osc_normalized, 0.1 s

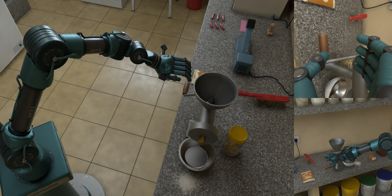R 764 -31 1060, 73 -35 -58, 43 -42 80, 50, tips 0 -37 145, 35 32 147, 12 32 147, -12 32 147, -35 31 147. Camera 282 -603 1867, 28 53 -80, 89 -46 0

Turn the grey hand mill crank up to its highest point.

[0.001, 0.014, -0.087, 0.000, 0.000, 0.000, 0.23, 0.000, 0.000, 0.000, 0.000, 0.013, 0.000, 0.000, 0.012, 0.000, 0.000, 0.012, 0.000, 0.000, 0.013, 0.000]
